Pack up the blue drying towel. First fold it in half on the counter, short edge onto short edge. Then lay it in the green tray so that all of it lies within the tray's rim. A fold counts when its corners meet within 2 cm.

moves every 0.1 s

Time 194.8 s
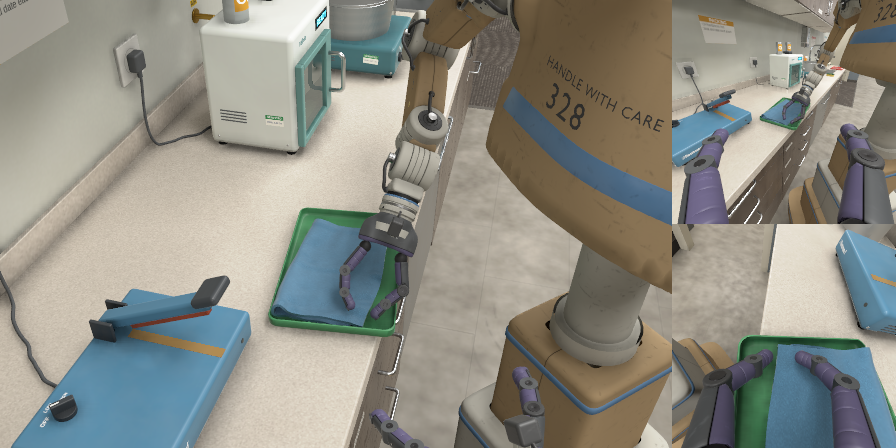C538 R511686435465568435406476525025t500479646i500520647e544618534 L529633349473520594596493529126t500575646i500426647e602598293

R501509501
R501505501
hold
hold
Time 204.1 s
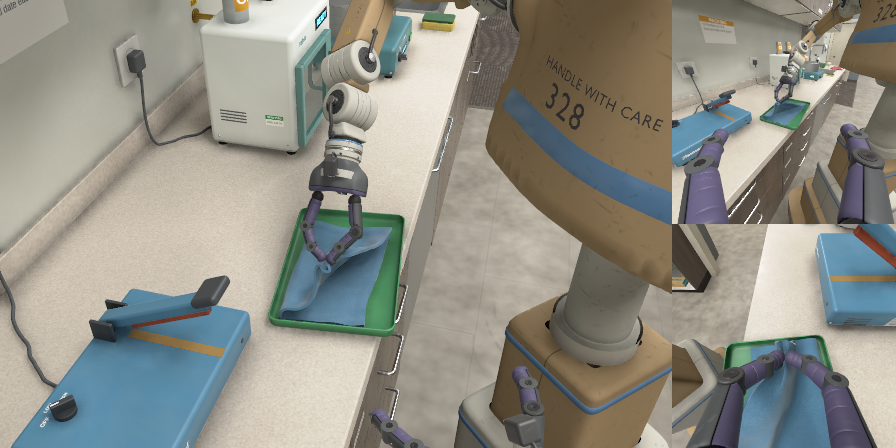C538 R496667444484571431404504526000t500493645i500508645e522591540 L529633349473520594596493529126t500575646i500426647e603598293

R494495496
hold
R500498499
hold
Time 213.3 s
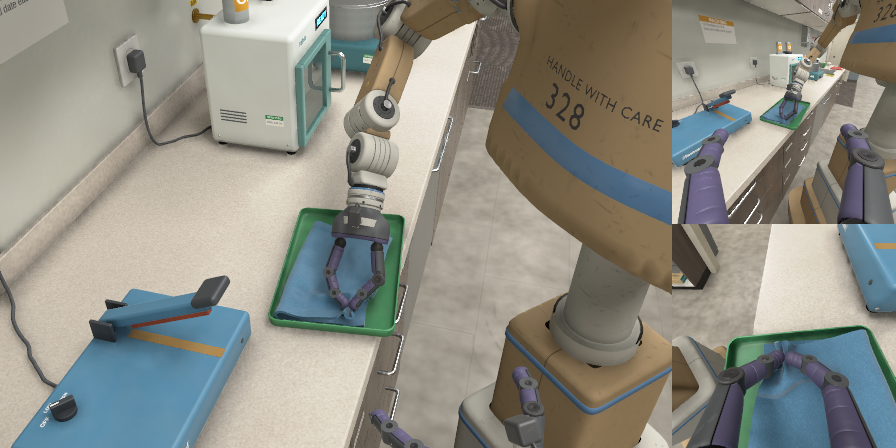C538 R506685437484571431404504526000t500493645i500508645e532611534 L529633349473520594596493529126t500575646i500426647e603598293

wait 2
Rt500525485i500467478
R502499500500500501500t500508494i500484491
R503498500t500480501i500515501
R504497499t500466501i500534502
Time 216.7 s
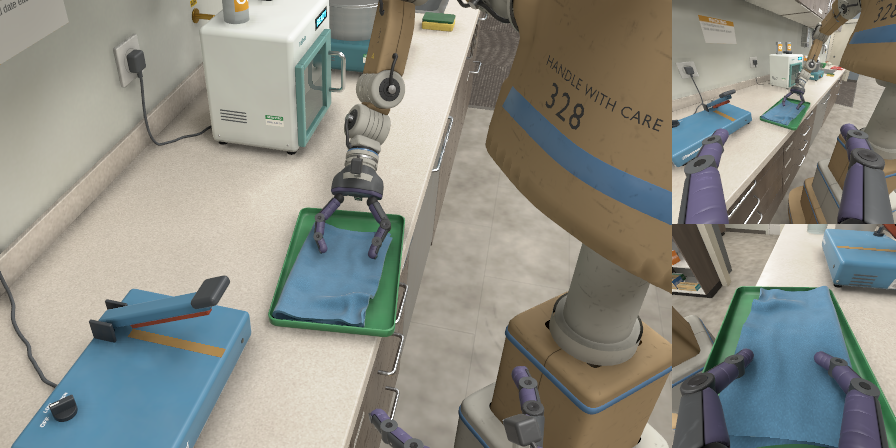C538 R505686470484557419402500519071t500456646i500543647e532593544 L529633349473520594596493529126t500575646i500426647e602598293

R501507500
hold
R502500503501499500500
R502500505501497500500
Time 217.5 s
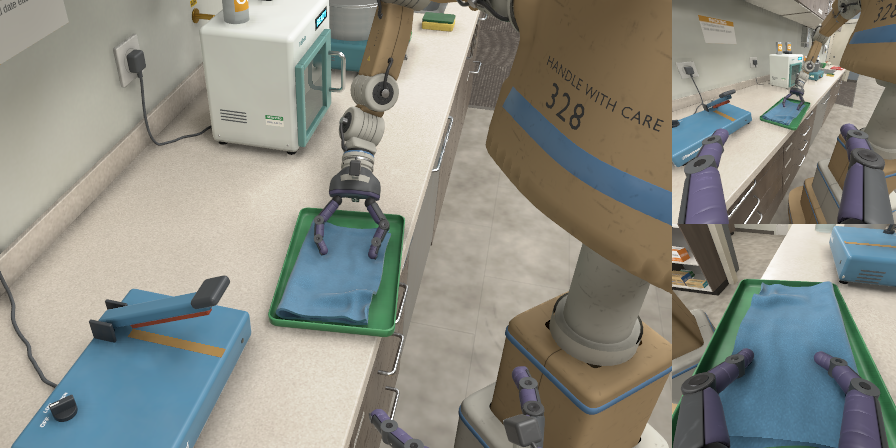C538 R506688473489557418401500513070t500457646i500543647e532594543 L529633349473520594596493529126t500575646i500426647e602598293

R502500507501496500500
R502500506501496500500
R502501504
R501499503i500500499
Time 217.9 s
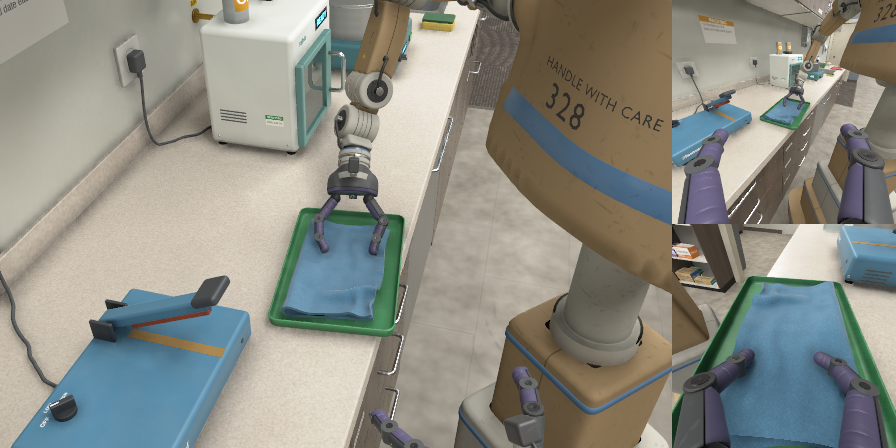C538 R506688475493557418400500508069t500457647i500543647e531593543 L529633349473520594596493529126t500575646i500426647e602598293

R501491502t500499499
R502482502
R502476503
R503475506i500500501
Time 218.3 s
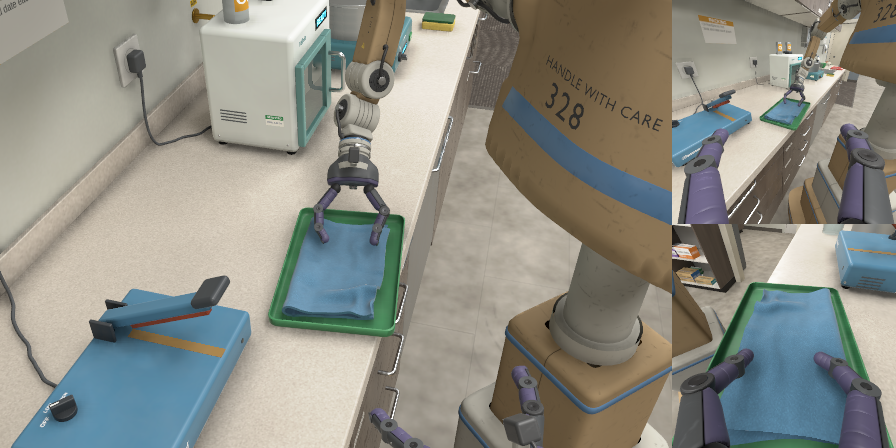C538 R506682476493558419400500508070t500456646i500543646e527586544 L529633349473520594596493529126t500575646i500426647e602598293

R506475512499501500500
R509475519499502500500
R510474524499502501500e482476492
R509474524499502501500e489480494 Le498497500
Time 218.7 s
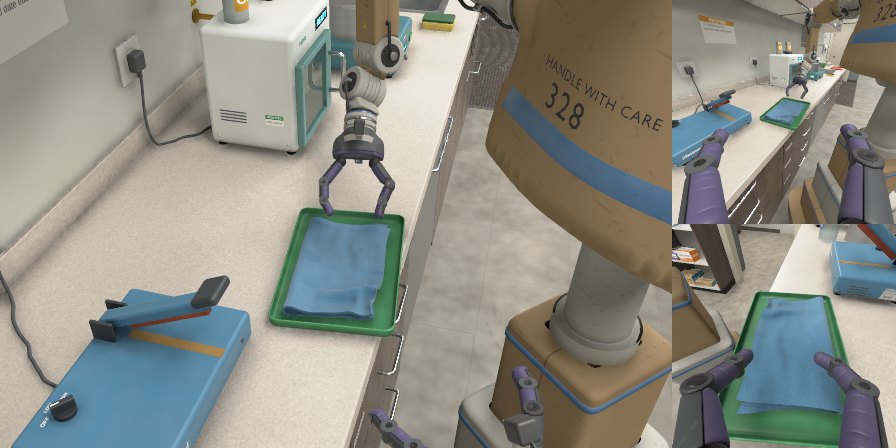C538 R509672483492558419401500510070t500456646i500543647e518574540 L529633349473520594596493529126t500575646i500426647e602597293

R508478521
R507484516499502500500
R505490509
hold
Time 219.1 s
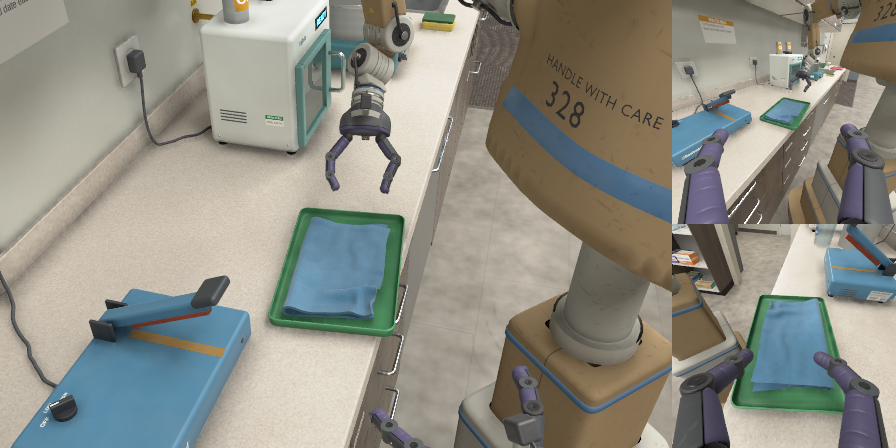C538 R511665490490558419401500512070t500456646i500543647e516569539 L529633349473520594596493529126t500575646i500426647e602597293

hold
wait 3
R502499499
hold
hold
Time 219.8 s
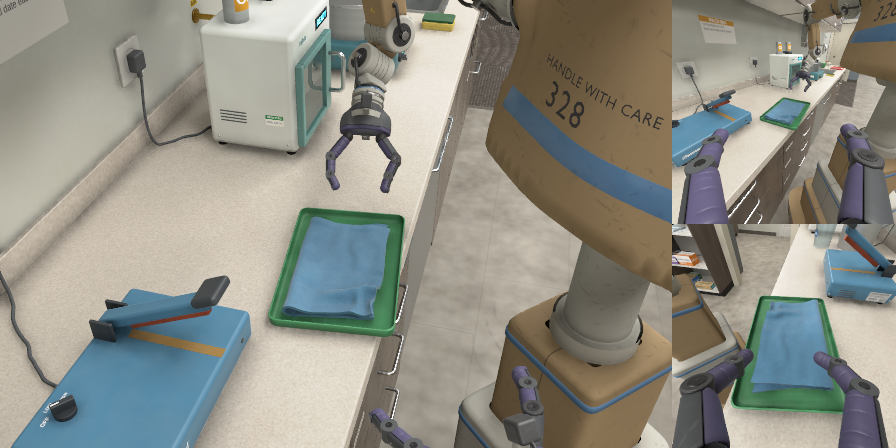C538 R511666490490557419401500512070t500456646i500543647e516569539 L529633349473520594596493529126t500575646i500426647e602597293

hold
R502491500500503500500t500488501i500512500
R502483501500506500500t500485501i500515500
R503477501500508501500t500487500
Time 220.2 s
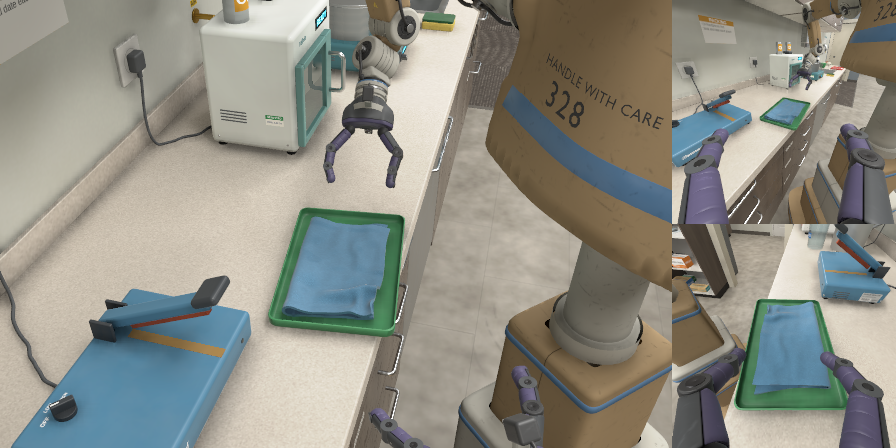C538 R511661491485558420402500518093t500444647i500554647e514567538 L529633349473520594596493529126t500575646i500426647e602597293

R503474501500510501500
R503477501499509500500
R502483501499506500500
R502491501499503501500
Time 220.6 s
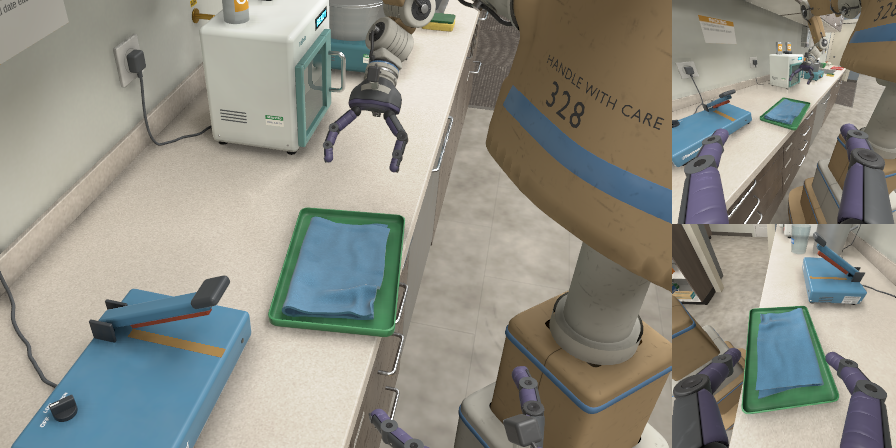C538 R511653491476558422404500529100t500441646i500557647e512563535 L529633349473520594596493529126t500575646i500426647e602597293

R501496500e503497502
hold
R501498499500500500500
hold
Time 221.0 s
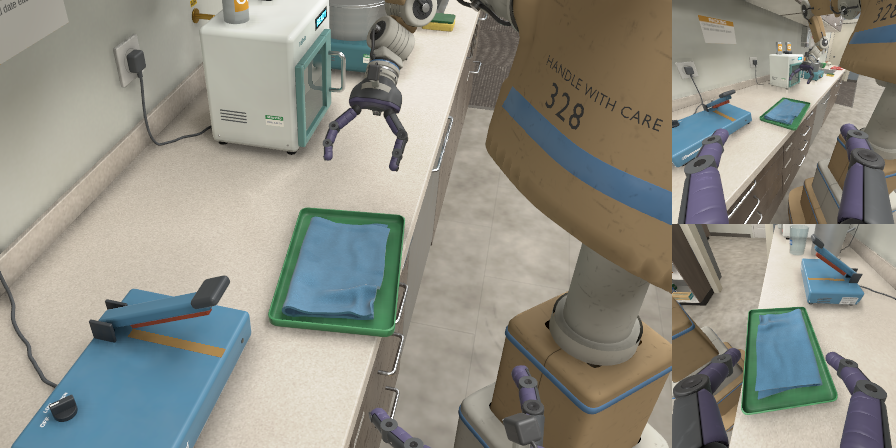C538 R511653491476557422404500529100t500441646i500557647e513562536 L529633349473520594596493529126t500575646i500426647e603597293

R502499500
R502499500
hold
hold
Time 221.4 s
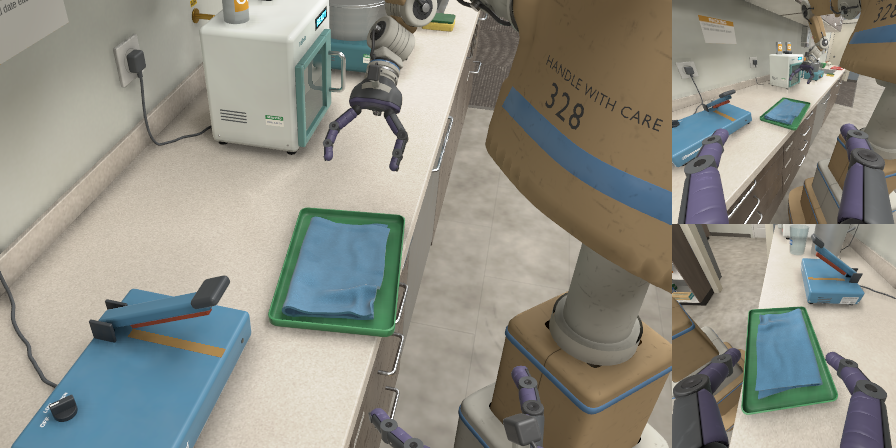C538 R511653491476557422404500529100t500441646i500557647e513562536 L529633349473520594596493529126t500575646i500426647e603597293

hold
hold
hold
hold
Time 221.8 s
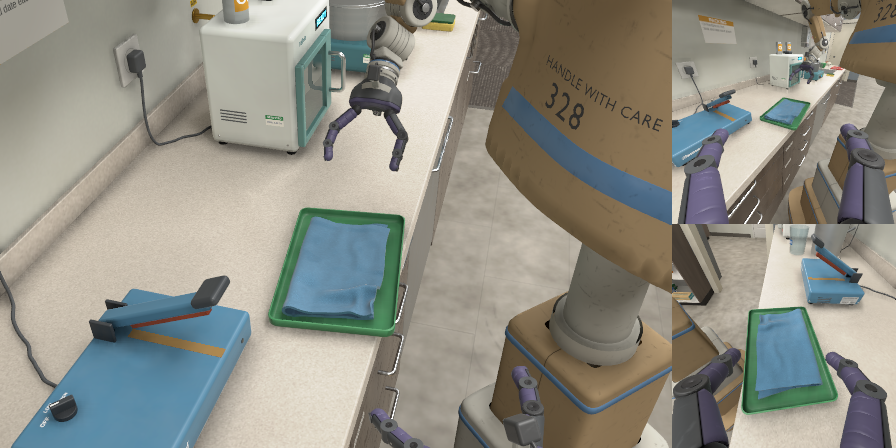C538 R511653491476557422404500529100t500441646i500557647e513562536 L529633349473520594596493529126t500575646i500426647e603597293

done
